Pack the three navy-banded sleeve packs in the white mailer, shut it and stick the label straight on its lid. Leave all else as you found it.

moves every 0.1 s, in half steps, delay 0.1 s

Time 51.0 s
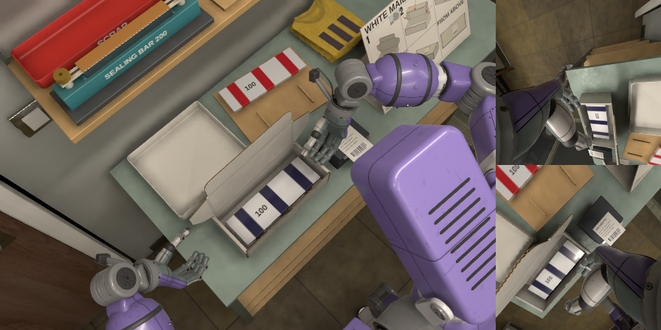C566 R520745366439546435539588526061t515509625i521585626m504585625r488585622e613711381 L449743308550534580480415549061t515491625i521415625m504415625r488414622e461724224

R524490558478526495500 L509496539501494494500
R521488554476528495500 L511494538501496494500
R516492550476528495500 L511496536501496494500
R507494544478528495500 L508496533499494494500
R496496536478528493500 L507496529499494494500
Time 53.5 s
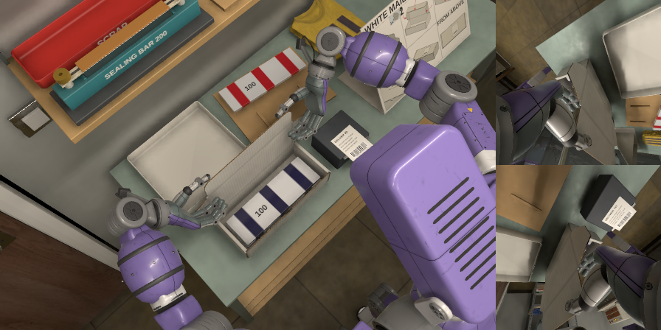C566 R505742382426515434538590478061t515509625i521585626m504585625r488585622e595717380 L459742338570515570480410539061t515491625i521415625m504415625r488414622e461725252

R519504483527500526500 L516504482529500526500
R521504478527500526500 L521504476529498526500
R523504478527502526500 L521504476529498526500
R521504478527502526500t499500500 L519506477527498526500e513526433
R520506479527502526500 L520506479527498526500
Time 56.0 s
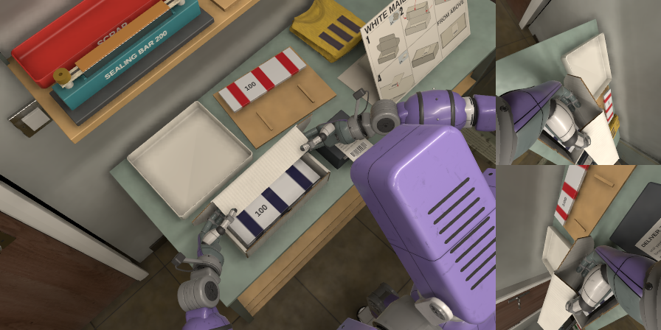C566 R514755374413498451472584546052t515514624i521581625m504582625r488581622e635724372 L466756329554498584545416469051t515485624i521419625m504418625r488420622e476743209

R524454515487500482500t500494500i500503500 L484454477483498488500i500496500
R532458523491502482500t499491500 L474458469482498492500t500510500
R549460533505506486500t499495500m500501500 L463458451487496507500t500503500
R561464541519508493500t500498500i500501500 L455464441495494520500
R553476547530508497500t500501500 L451476450497490530500t500499500e498438451
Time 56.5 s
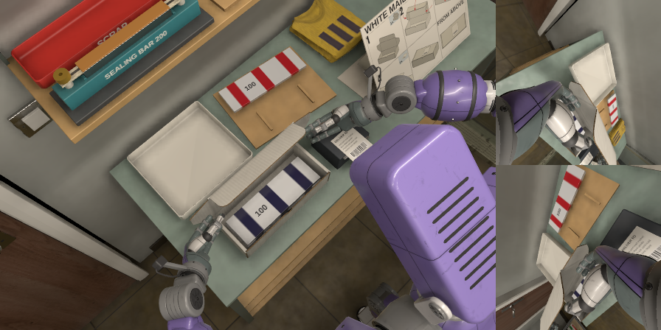C566 R525745381411509455485587547063t515507624i521584625m504585625r488585622e643713370 L459745318550509586546413482062t515492624i521415625m504415625r488415622e472730202

R535488551534510496500t500502500 L447490470498488535500
R515502552534512496500 L448502488498488535500
R506508552536512495500 L448508496498488535500
R504510550536512495500 L449510500498488535500
R502510549536514495500 L451512502498488535500
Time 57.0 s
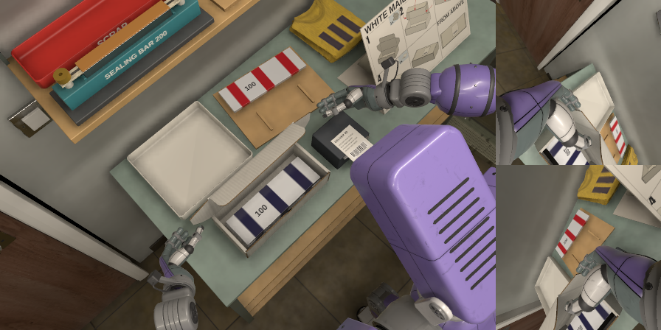C566 R530745396408525470494567574062t515508624i521585625m504585625r488585622e647710369 L444746314535525590574433490062t515492624i521415625m504415625r488415622e471724198

R502512549536514495500 L451512502498486535500
R500516549536514495500 L453516503496486536500
R496520542534512496500 L459520508496486536500
R491528537536514497500 L464528513499486537500
R482538529536514497500 L474538519498486535500
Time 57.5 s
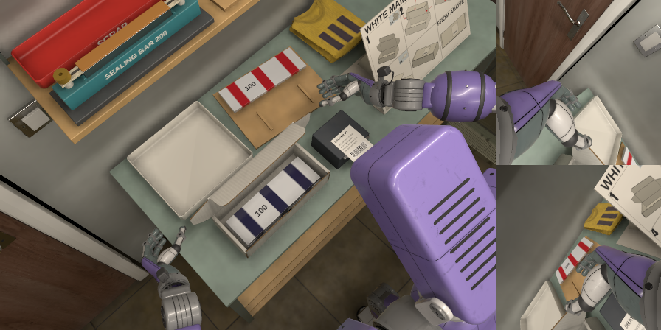C566 R529751408407535491506540592062t515508624i521585625m504585625r488585622e644716370 L431751316514535593592461501062t515492624i521415625m504415625r488415622e473732201

R476546520538514495500 L481546523498486535500
R473548515534512496500 L486548526498488533500
R474544511530510497500 L490546525499490529500
R481534507522508497500e471560484 L495536520499492521500
R488520503512506499500e484544485 L499522513499494513500
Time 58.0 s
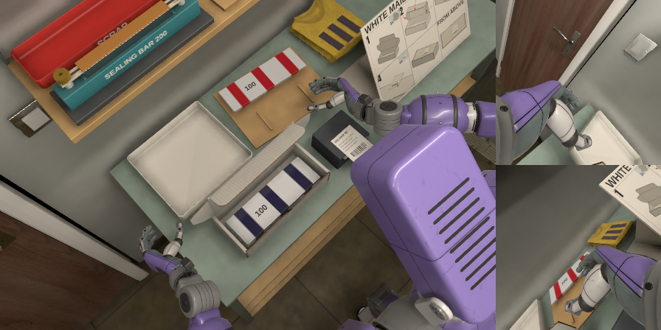C566 R523762413408538510516512598062t515508624i521585625m504585625r488585622e635732368 L427762322495538592599488511062t515492624i521415625m504415625r488415622e481750211

R496512501506504501500e491528488 L499510506500496508500
R496508501504502499500e494520491 L499508502
R499502502e496514493 L499502502
R498504500e498514492
Re499508496 L500500500500500502500
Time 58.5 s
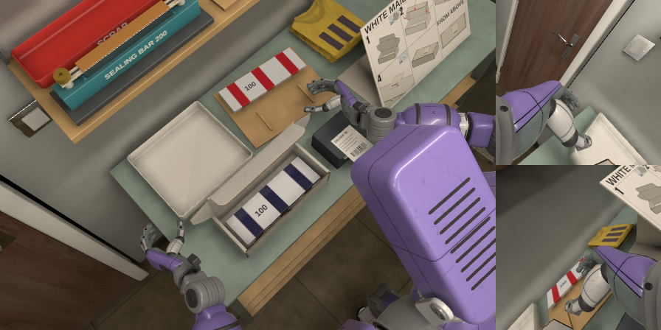C566 R522764414409538513517509598062t515508624i521585625m504585625r488585622e634738365 L427764323492538592599491512062t515492624i521415625m504415625r488415622e483753213

R500500500
hold
hold
R494500493 L508502506500500498500
R488502486500500498500 L515502511497500497500
R489502480 L521500509
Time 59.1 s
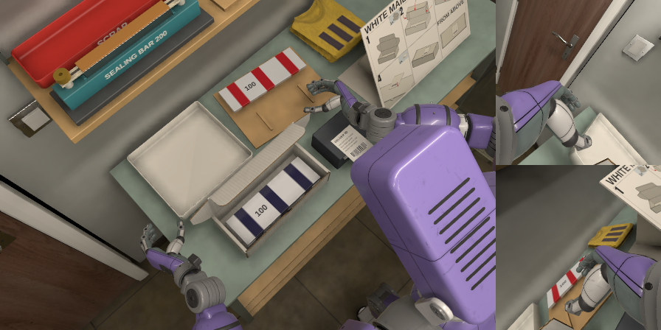C566 R521764413409538513518509598062t515508624i521585625m504585625r488585622e633739365 L428764324492538592599491512062t515492624i521415625m504415625r488415622e483753213

R497500478498500499500 L521500503498500499500
R507500480 L521502495
R511500479 L519500487e506498484
R511500479 L519500483e507496480
R511500477 L519500483e508498482
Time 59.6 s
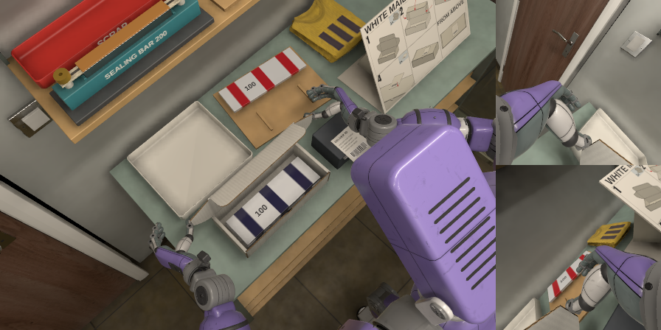C566 R522764408409540513518510598059t515511625i521585625m504585625r488585622e635738364 L433764323492540591599491513061t515491624i521415625m504415625r488415622e485754211

R511500477t501496500e514506488 L519502487e510500483
R508500475e511512485 L522502488t500502500e511502487
R505500468t501494500 L529500493e514506490
R499500463t502494500 L534502498t500505500e517510494
R494500460t502493500 L539502501t500507500e518514498
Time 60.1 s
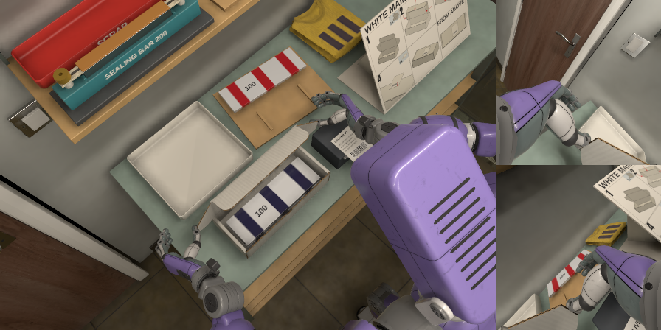C566 R525764401409540512518509598059t514511625i521585625m504585625r488585622e638740361 L439764319492540591599491513056t515486624i521415625m504415625r488415622e488754207

R493502463t502494499 L538502503t500508500e518516500
R491502463 L537502508t500507500e517516504
R489500464 L535500510e516514506
R487498472504496499500 L530498511501504504500e509508504
R487496481508488500500 L521498511499510506500
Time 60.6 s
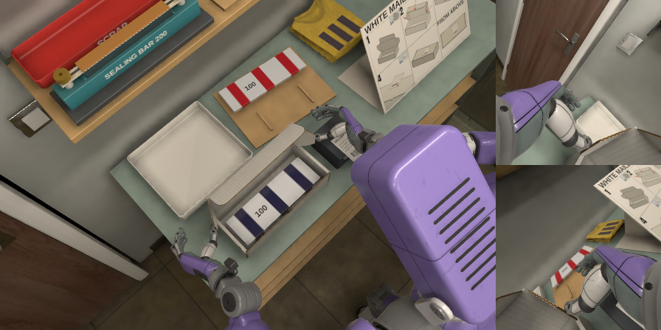C566 R523764392409540512517509598062t516508624i521585625m504585625r488585622e637743360 L448764320492540591599491512062t514493625i521415625m504415625r488415622e492758207

R488494484512480499500t500497500 L515494513498518511500
R489492488514474499500 L513490511499526515500t501502500
R490490494516470498500t500497501 L509488510500530518500
R491488496518468498500 L506488509500532518500
R493488496520470499500 L504490507500532518500
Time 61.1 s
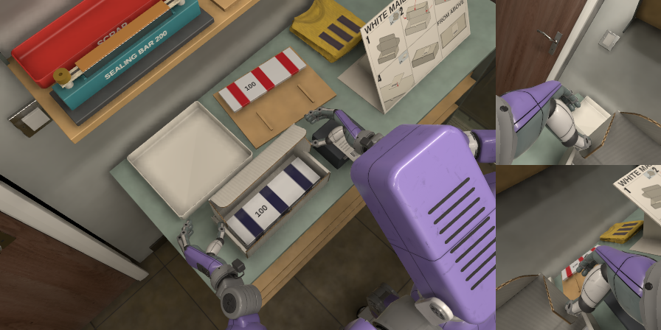C566 R520762388408540498496496600062t515508624i521585625m504585625r488585622e640739361 L452762323506540591600504492062t514492625i521415625m504415625r488415622e487751204

R491490496520468499500t500498500 L504490507498532519500
R491492496518468498500 L504492509498530519500
R489492497518468498500 L505492511501532520500t502502500
R489494497520470497500 L505492513501532520500
R489492497520470499500t501499500 L505492511498532519500t501501499
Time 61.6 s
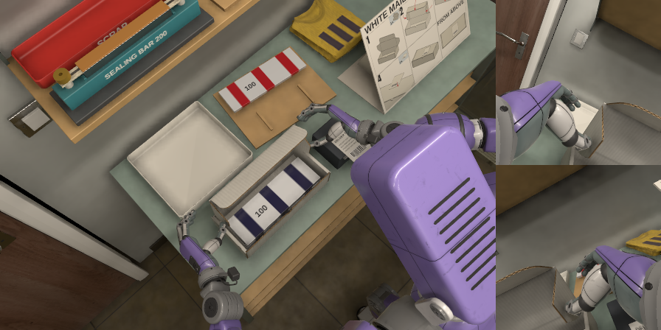C566 R518760386413544479467479592062t515508625i521585625m504585625r488585622e640734364 L454760326525543587590521463062t515492625i521415625m504415625r488415622e478740202

R488492495520468499500 L507492511498532519500
R488494495518468498500 L507494511498532519500
R490494494518470498500t501500500 L506494509498530519500t501501500
R490494492518470498500 L506494509500530518500
R490494492518468498500 L508494508500530518500t501501501
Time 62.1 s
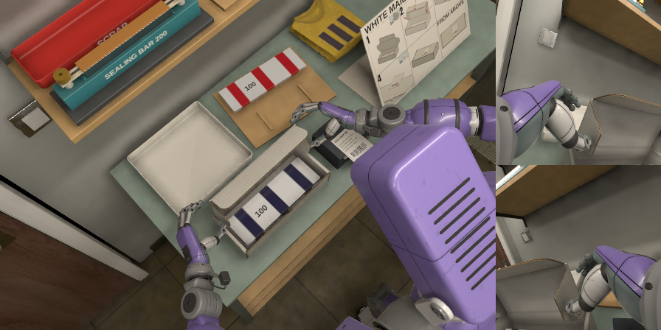C566 R515759384422550463443464574062t515508625i521585625m504585625r488585622e637729368 L457759328541550576571535439062t515492624i521415625m504415625r488415622e468727207

R490492492518468498500 L508494508498532519500
R490494492518470498500 L508494508498530519500
R494496491518472500500t501500500e480500509 L510494506498530519500t501500500
R501500485517474504500e487514499 L516500498504528516500t501499500
R509506479512476507500t501501500e496522493 L520506491507524513500
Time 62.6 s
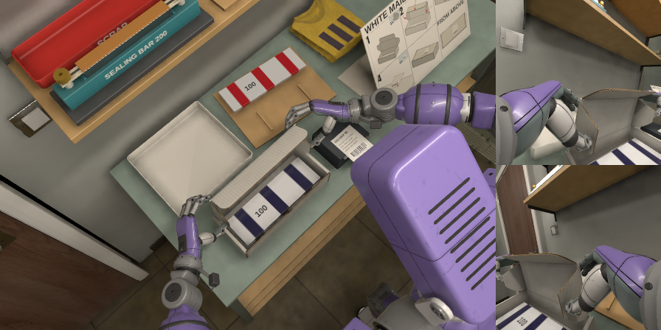C566 R514757381434558452425454548062t515508625i521585625m504585625r488585622e632727371 L459757330551559563544546422063t515493624i521415625m504415625r488415622e463720213

R512514474511474510500 L525516486511524512500
R514522474512472514500 L525522486513528511500t501499500
R512526474512472514500 L523528486513528509500
R512532474511474510500 L523530486511526510500
R512530474509478502500t501501499i501497500 L525532486504522509500t500499500i500503500
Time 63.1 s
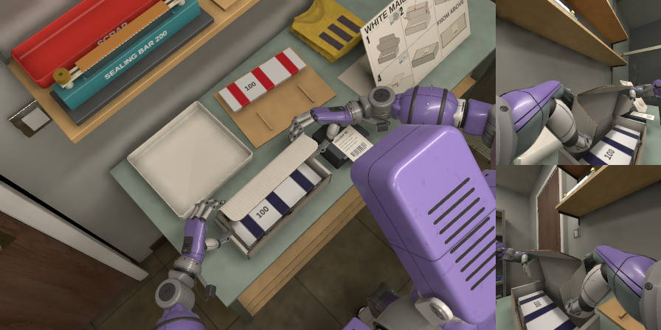C566 R517762375441558444422442523063t515508624i521587625m504585625r488585622e629735369 L466763326559558556519557420063t516492624i521413625m504415625r488415622e463725216

R513528476509484494500 L523528486496518509500
R511528479507488496500i501496500 L519528487498512507500t500499500i500504500
R510526483504490501500t500501500 L514526490501508504500i500504500
R504518491i500495500 L509518494
R501508498t500501501 L504506499500502502500i500504500
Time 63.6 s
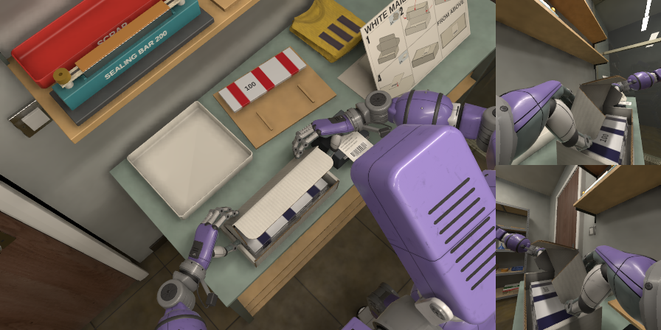C566 R521769370449562440419442509062t516509624i522587625m504585625r488585622e628737369 L471770322562561549506559419062t516492624i521414625m504415625r488415622e464727218

R500504500500500500500t500501501i499494500 L502502500t500499500
R500502500
Rt499501501 Lt500499500i500504500
R500504500500500502500t499501500 L500502500502502500500
R500506500501498506500i500494501 L498504500506504501500
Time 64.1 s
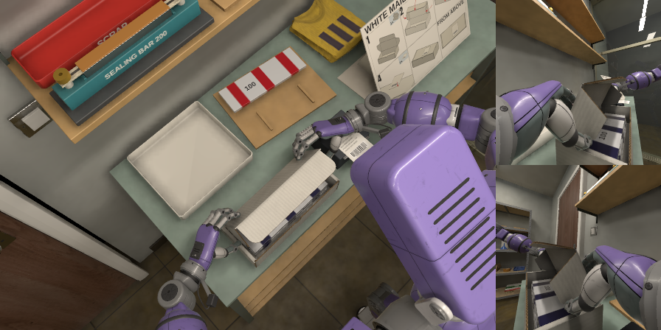C566 R521770369449561440420441509062t515509625i521586625m504585625r488585622e628737368 L471770322562562548505559419062t515491624i521414625m504415625r488415622e464727218

R499508502502496510500 L497506503510504500500i500505501
R497508503501494512500i500494500 L494508501513506501500t499499501
R499510502501492512500 L496510501513508501500
R498512500502492510500i500494500 L499512502509508502500
R498510499507488504500i500494500 L503510503504512507500
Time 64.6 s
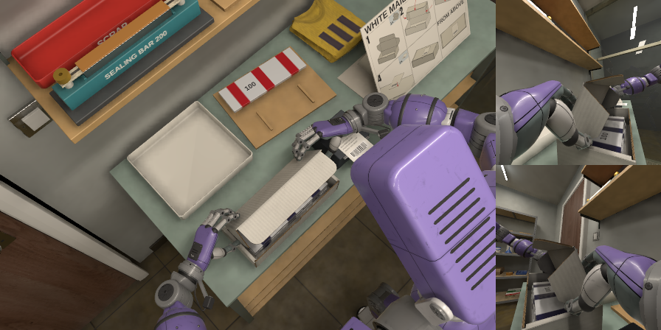C566 R520771370446557438425434504060t517510624i521586625m504585625r488585622e624741367 L470771322565557550500566425060t517490625i521415626m504415625r488415622e464731222

R497508495512484499500t497499500 L507508504501516512500t496501499i500504499
R496506493514482497500t496498500 L509506504499518515500t495503499
R496506491516480498500t494497500 L509506504499520515500t494504499
R496506493516480500500t494496500i501496500 L509504502501520514500t494505499i500501500
R498506492515482501500t493495500 L508504500501518514500t493506499
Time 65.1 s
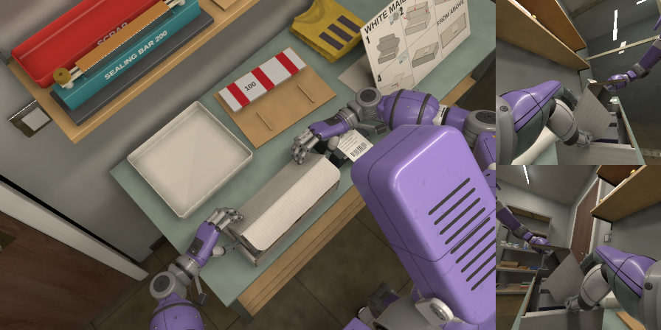C566 R520772369455564437426434485057t519512625i520583625m504585625r488585622e618739370 L471772322565564541482566427056t518487624i521418625m504415625r488415622e463730228

R501506494513484501500t492494500 L506504501501516514500t492507500i501500500
R501506496511486502500t491494499i502498500 L504504499503514512500t492508500
R501506498509490502500t491492499 L502506500502510508500t492509500i501500501
R501506498506492501500t490491499i502499500 L500506500501506506500t492510500i501500501
Lt491511499i501500500
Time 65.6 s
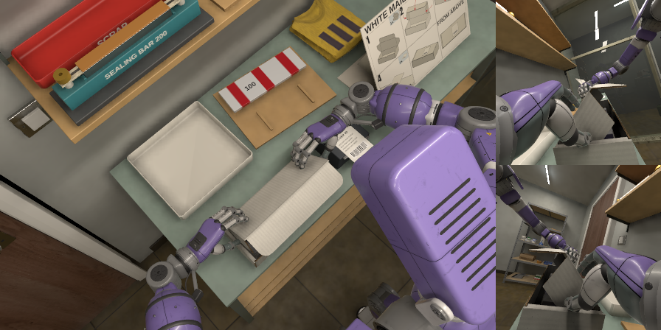C566 R521772367462569438429435472056t517513625i521583625m504585625r488585622e615738371 L473772322564569534468565431056t517486624i521416626m504415625r488415622e462729231

Rt490490499i502499500 L498506500t491512499
Rt491489499 Lt490513499
Rt490488498 Lt490514499
R501506504t490486498i501500500m500501500r500502500 L496508501500502502500
R504496507t490479498i501506501m500507500r500507500 L496508501501502504500t490515498i500500501
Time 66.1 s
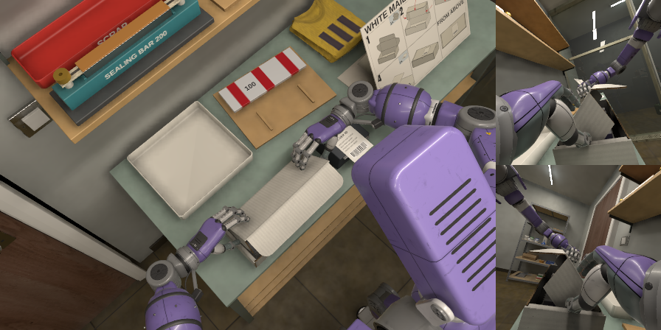C566 R521771367463569438430435470058t515512624i521585625m504585625r488585622e615738371 L473772322564569534466565432057t516487625i521416625m504415625r488415622e462729231

R510482514502500501500t491476497i501508501m500508500r500508500 L498508500501502504500t490516498
R517472527500506502500t493476496i500507500 L498508500499504506500t490516498
R523464534494512501500t497484496i499503499 L500510500t490517498i500501500
R518458524489522505500t506505502
R511464512487530505500t508512503i499500500 Lt491516498i500501499
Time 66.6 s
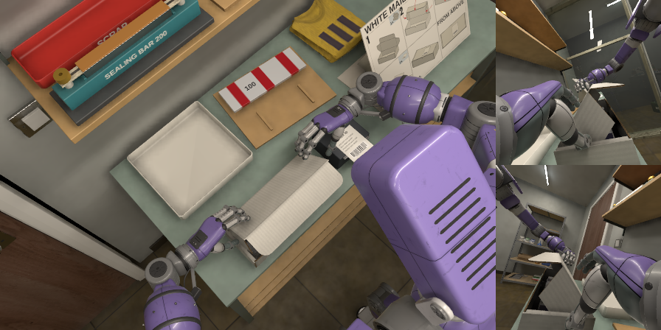C566 R525763373456566439429433479089t509489622i521593625m504593625r488593622e622735372 L473771322563570533464564432060t515489624i521414626m504415625r488415622e462728231

R507468504485532506500
R505468503483534506500t503506501 Li501502499
R504468501483534506500 Li501502500
R504466501483534506500 Lt492516497
R502468501485532506500
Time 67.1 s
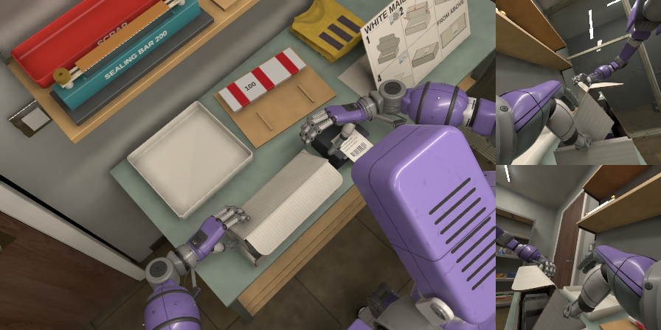C566 R526754373435555447430429511077t515501625i521593626m504593625r488593622e637732367 L473771322563571533463564432060t515490624i520414625m504415625r488415622e462728231

R502468501485534506500 Lt492515497i501503500
R501468496484534504500
R498472490483534498500 Lt493513498i501503501
R491478482485530489500 Lt494511498
R487482470487526481500 Li501504501
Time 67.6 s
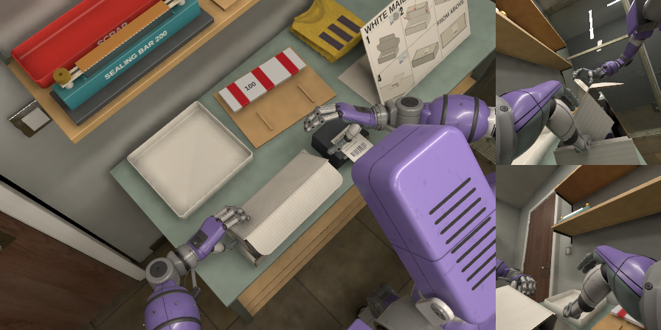C566 R525746372422550462438434541077t515501625i521593626m504593625r488593622e647728362 L473771322563570533464564432061t514490623i521414625m504415625r488415622e462728231

R480486462489522474500
R478492460491518471500 Li501505500
R478494462492516469500
R480498462492514467500 Lt495511499
R480498460491514465500 Li501505500
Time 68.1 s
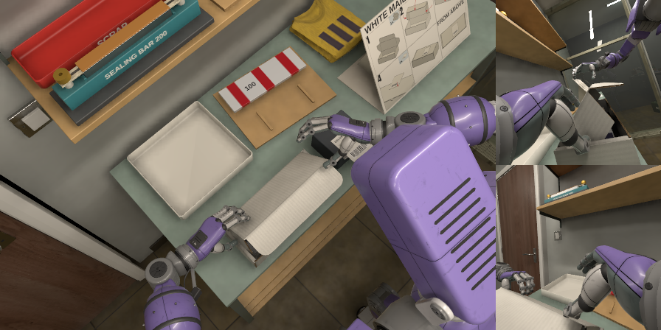C566 R520744362432567470431456558077t515501625i521593626m504593625r488593622e644716369 L473771322563570533464564432062t514491622i521414625m504415625r488415622e462728231

R479500458491514465500
R477500454491514465500 Lt496511499i501506500
R475500457491512465500
R473500457493512465500
R469504456495512462500
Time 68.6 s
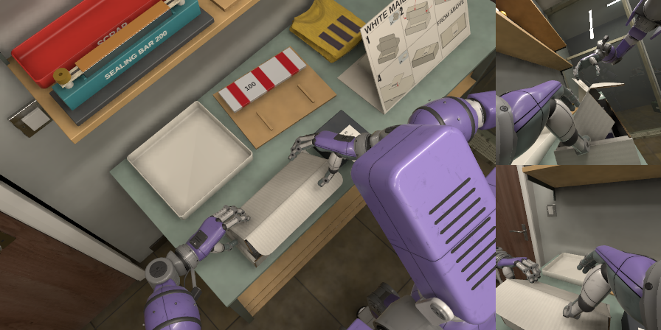C566 R515745350452583471429484569077t515501625i521593626m504593625r488593622e625720377 L473771322563571533464564432062t514491622i522414625m504415625r488415622e462728231

R464508455499510463500 Lt496511499
R460512454503506462500 Li500506500
R454516454505502462500 Lt497511499
R450520455508500463500e364484490
R450524457510498465500e374476481
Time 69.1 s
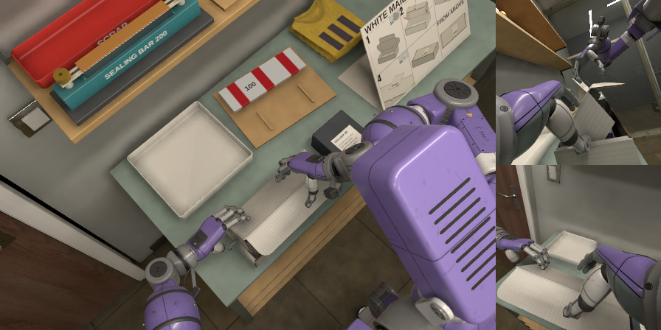C566 R506749338482595474431506572077t515501625i521593626m504593625r488593622e589721378 L473771322563570533464564432062t514492622i521415625m504415625r488415622e462728231

R455528459511498469500e392484473 Li500507500
R465536465509498479500e421500472
R477542475508500490500
R488540484505500497500
R493532489502500501500 Lt498511499
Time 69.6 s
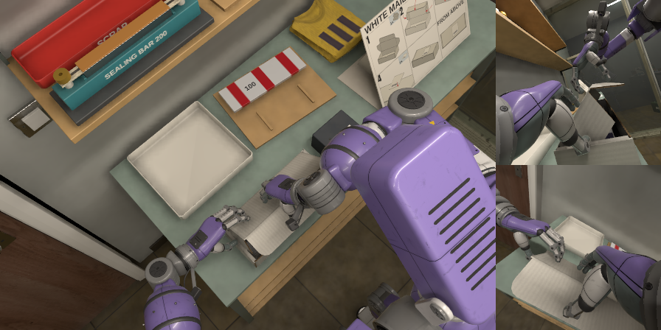C566 R498758330499598482432512572077t515501625i521593626m504593625r488593622e571721372 L473771322563570533463564433062t514492622i521415625m504415625r488415622e462728231

R497520495
R499510496500500502500
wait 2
Lt499511500i500504500
hold
R498502500
R499502502 Li499503500
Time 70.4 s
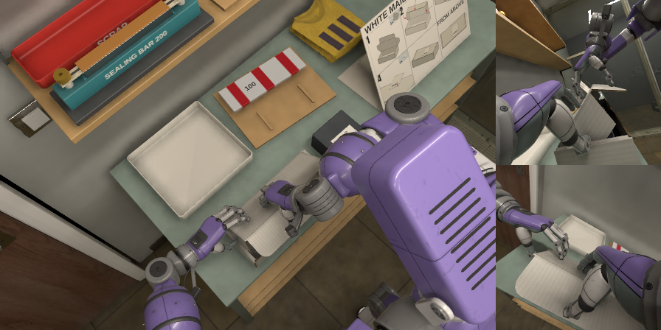C566 R498761329497598482432511572078t515500624i521593626m504593625r488593622e571723371 L473771322563571533463564433060t514491622i521417625m504415625r488415622e462728231

hold
R498502500 Li500502500
Lt500512499
Rt500501500 L500510498500500500500i500501500
hold
R498502500505500505500t500506500i500495500m500495500r500496500
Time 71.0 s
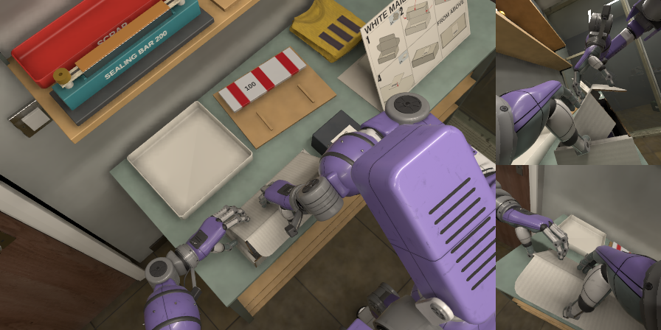C566 R498761329497598482432511572078t515500624i521593626m504593625r488593622e571723371 L473772322563571533463564433060t515491621i521417625m504415625r488415622e462728232

R497506505513500511500t500511500i500490500m500489500r500490500 Li500501500
R495510505518500516500t500513500i500489500m500488500r500489500
R497510505518500516500t500512500i500490500m500501500r500490500 Li501500500
R497512503516500517500t500507500i500499500m500500499r500498500
R497512503516500517500i500502500
